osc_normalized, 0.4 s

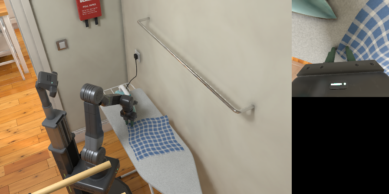R 168 351 892, 1 0 -100, 98 -21 1, 33. Camera 732 -902 2372, -24 70 -67, 95 30 -3

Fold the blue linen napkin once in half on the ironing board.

[0.050, -0.011, 0.000, -0.001, 0.002, 0.001, 0.77]
